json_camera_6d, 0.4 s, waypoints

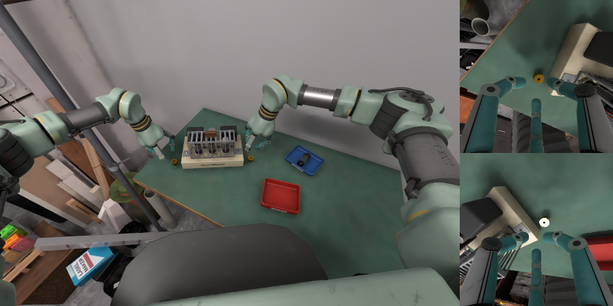R 83 -30 685, -24 62 75, 44 76 -49, 28, tips 0 -23 146, 19 11 146, -19 11 147. L -247 3 696, 24 61 75, 61 -70 37, 41, tips 0 29 147, 25 -14 147, -25 -14 147. Base. Head -6 50. Camera 608, 0 -64 -77
{"right": {"position": [0.083, -0.030, 0.685], "rotation": [0.868, -0.214, 0.449, 0.438, 0.757, -0.485], "gripper": 0.028, "thumb": [0.000, -0.023, 0.146], "index": [0.019, 0.011, 0.146], "middle": [-0.019, 0.011, 0.147]}, "left": {"position": [-0.247, 0.003, 0.696], "rotation": [-0.755, -0.367, 0.543, 0.608, -0.700, 0.374], "gripper": 0.041, "thumb": [0.000, 0.029, 0.147], "index": [0.025, -0.014, 0.147], "middle": [-0.025, -0.014, 0.147]}, "base": [0.000, 0.000, 0.000], "head": [-0.108, 0.874]}

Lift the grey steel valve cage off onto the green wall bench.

{"right": {"position": [0.009, -0.086, 0.623], "rotation": [0.973, -0.113, 0.202, 0.210, 0.797, -0.566], "gripper": 0.030, "thumb": [0.000, -0.024, 0.146], "index": [0.020, 0.011, 0.147], "middle": [-0.020, 0.012, 0.147]}, "left": {"position": [-0.256, -0.023, 0.670], "rotation": [-0.500, -0.608, 0.617, 0.848, -0.490, 0.203], "gripper": 0.041, "thumb": [0.000, 0.029, 0.147], "index": [0.025, -0.014, 0.147], "middle": [-0.025, -0.014, 0.147]}, "base": [0.000, 0.000, 0.000], "head": [-0.108, 0.874]}
